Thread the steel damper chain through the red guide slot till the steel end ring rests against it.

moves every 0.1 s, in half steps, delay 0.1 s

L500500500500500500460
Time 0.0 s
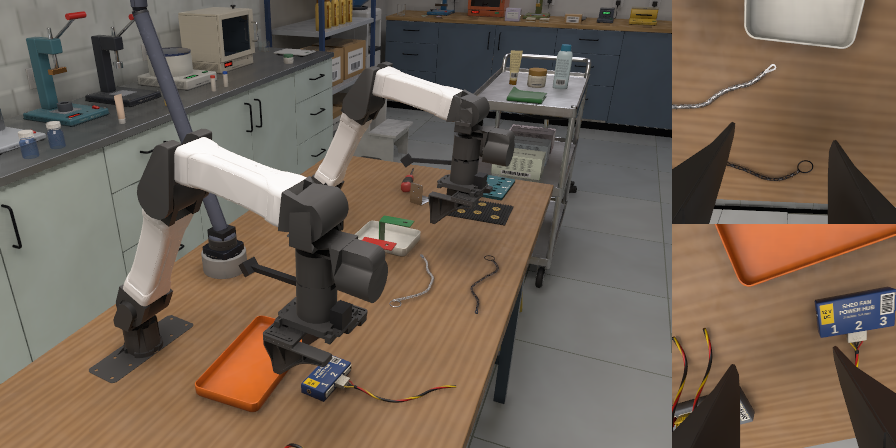C526 R482642429498600502551500586075 L557644556499600500551500586075

L495504489500496500500
L488510468500492502500
L480518443500486502500
L471526419502480501500
L462528400500476502500
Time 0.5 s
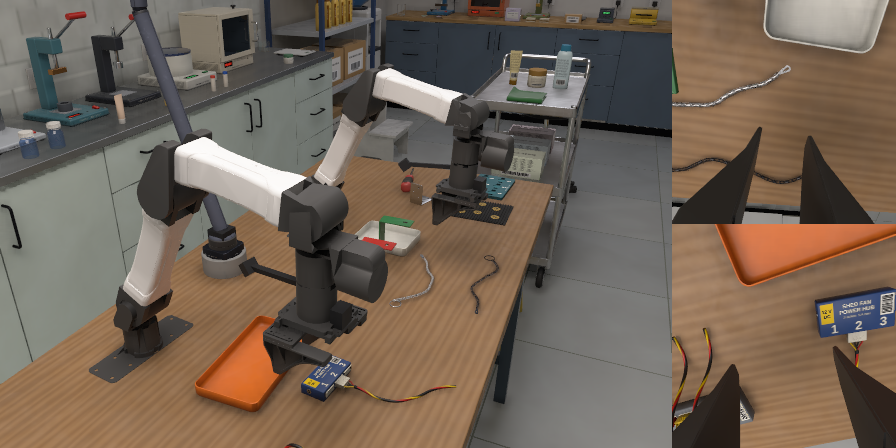C526 R482642429498600502551500586075 L555645551498600501546500589035

L456528389500474502500
L452530384500472502500
L450532384500472502500
L448536383500472502500
L446536383500472502500
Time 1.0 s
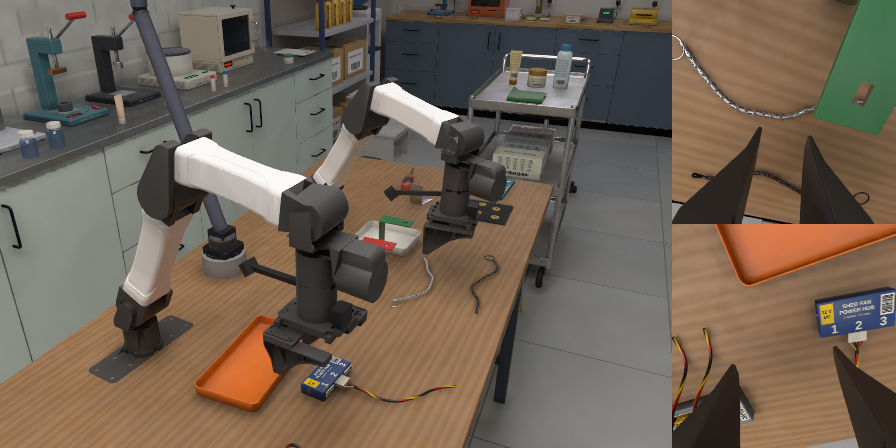C526 R482642429498600502551500586075 L545652527496600500528501596035

L449540387500472502500
L455542394500474502500
L463540412500476502500
L472534433500482502500
L480524457500488502500
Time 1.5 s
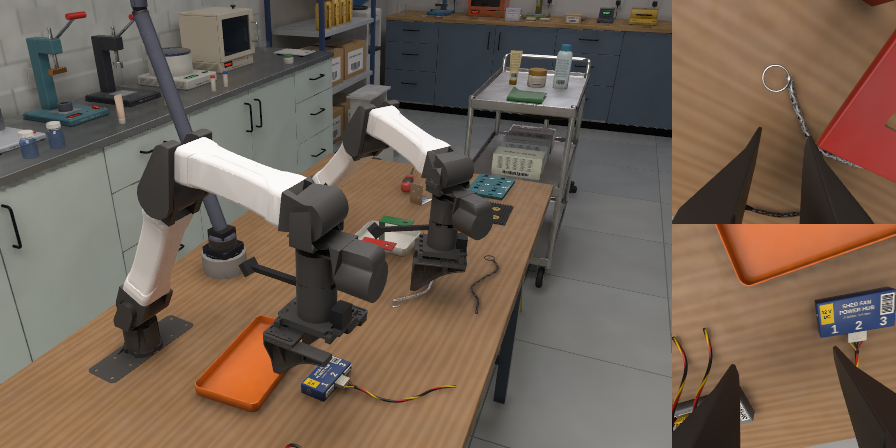C526 R482642429498600502551500586075 L536660506495600500509501600035

L491514478
hold
L497504495
L495504497500500500465
L486514501
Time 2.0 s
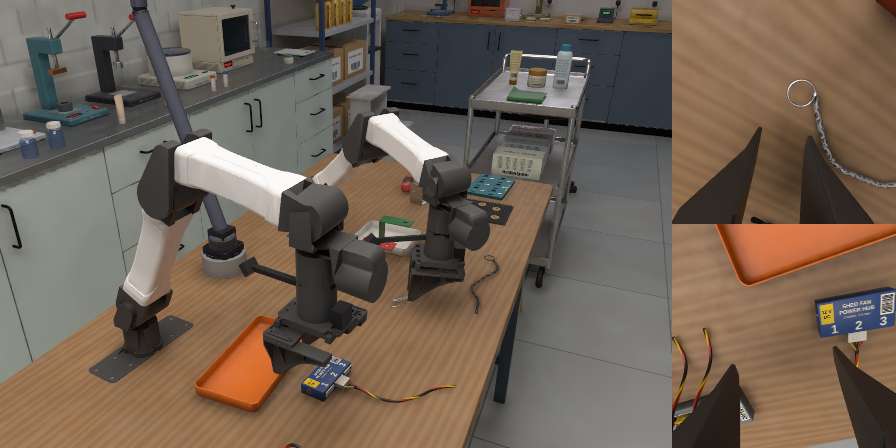C526 R482642429498600502551500586075 L535662502495600499505501600035

L467530508
L456536514
L459532516
L474524512
L487518505
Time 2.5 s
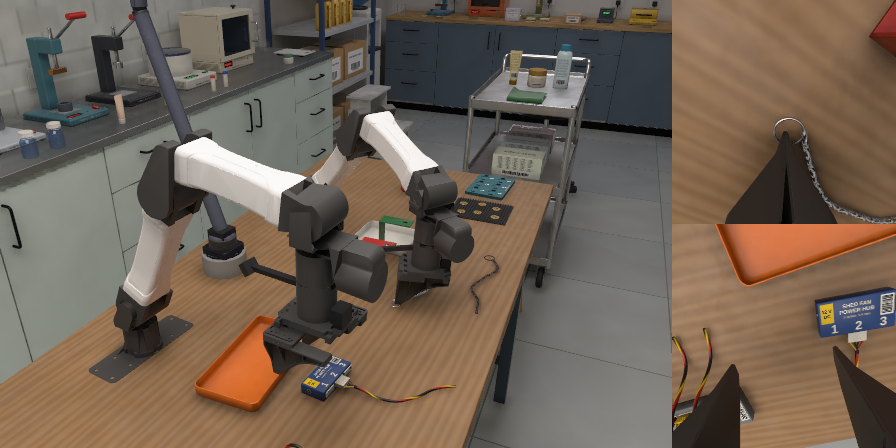C526 R482642429498600502551500586075 L529668504495600500505500600000

L489520498502498501500
L487516489502494501500
L484516477502488501500
L481514463502482501500
L477514456502478501500
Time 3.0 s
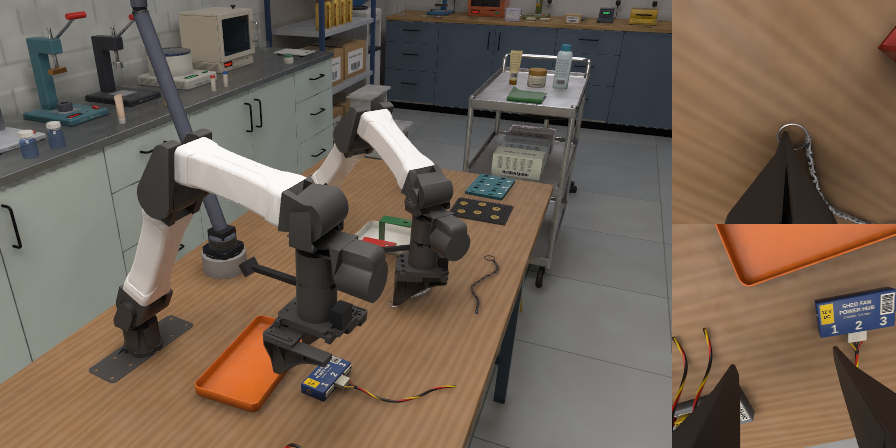C526 R482642429498600502551500586075 L527668502496600499500501600000

L471516453500474502500
L463512457500472500500
L453512456500470500500
L441512450499472502500
L435512450499472502500
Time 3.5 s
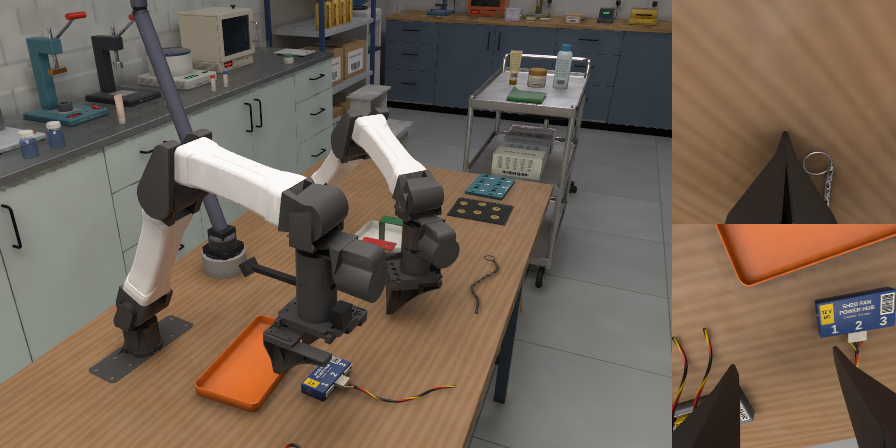C526 R482642429498600502551500586075 L523668494498600500479500598000

L438512455499476504500
L448512463499480504500
L460506470497486505500
L473492480
L493482487
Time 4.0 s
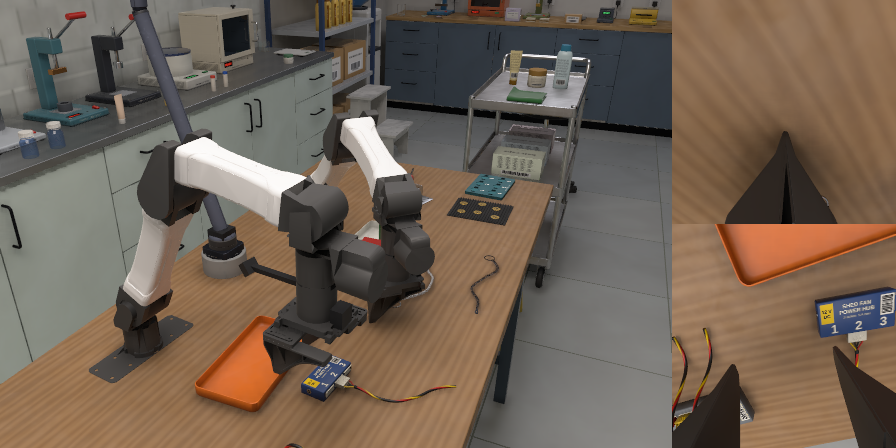C526 R482642429498600502551500586075 L514668488499600499464501593000

L522472497
L525474500
hold
hold
hold
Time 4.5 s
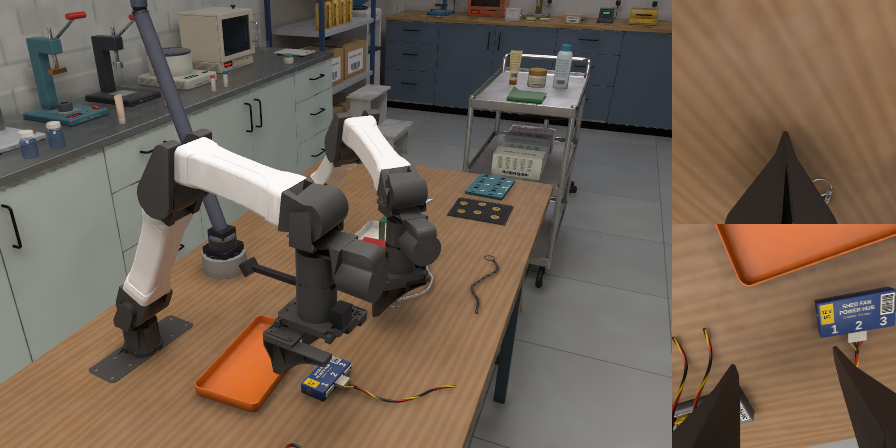C526 R482642429498600502551500586075 L517663487498600498464501593000

L504500501500502502500
L516502508500516502500
L529504518500530502500
L543508533500542502500
L550510548500546502500
L549510558501546504500
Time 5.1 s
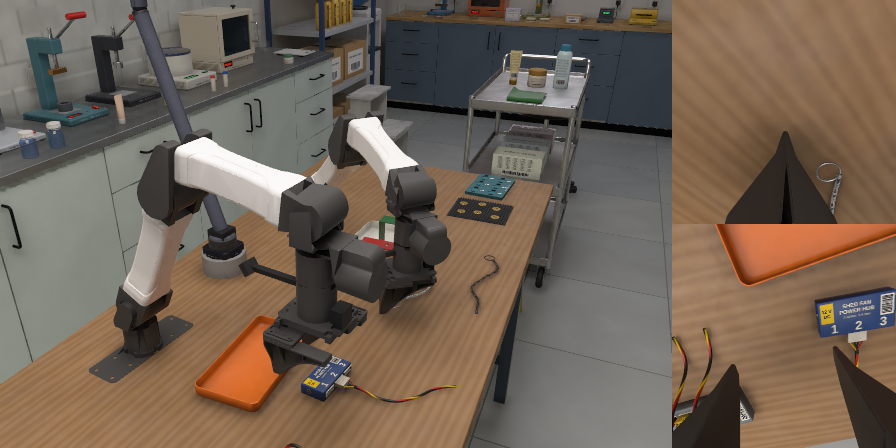C526 R482642429498600502551500586075 L522664490498600499477501597000

L537514563501544504500
L520512561500534502500
L506508550498524500500
L498506535
L497510521
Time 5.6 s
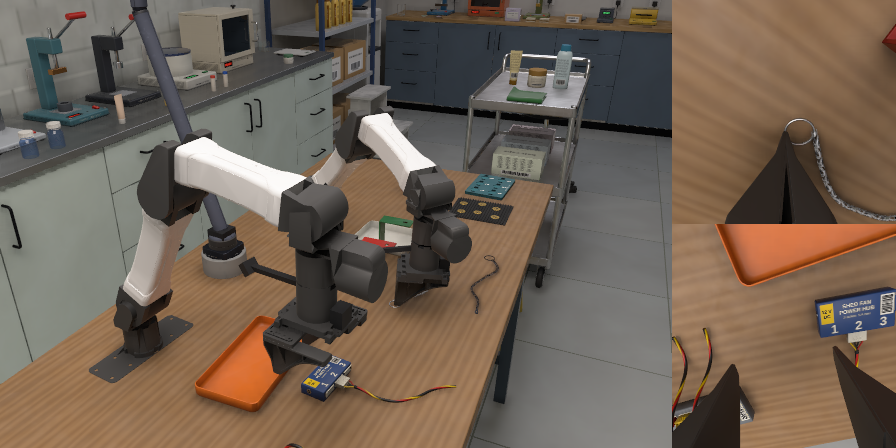C526 R482642429498600502551500586075 L529667502497600501506499600000

L496514509
L499518504
L500520502
L498524500
L502526501
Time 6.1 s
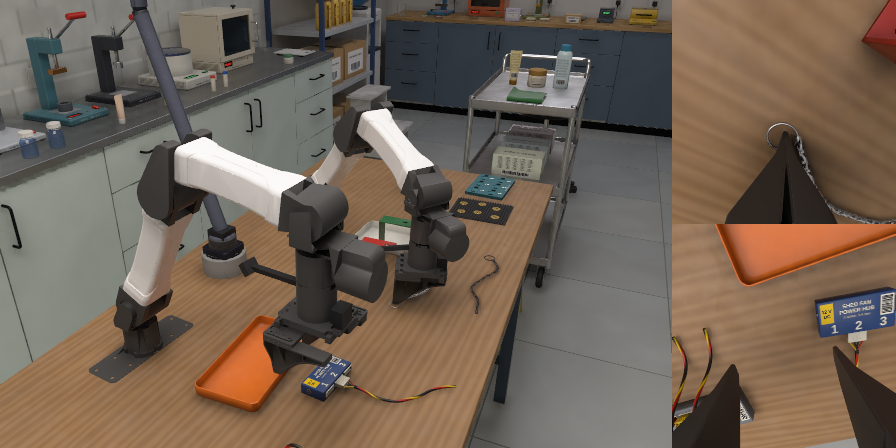C526 R482642429498600502551500586075 L528669504496600500508501600000

hold
hold
L498516499
L497510495502496500500
L497510486502490500500
L493510477502486500500
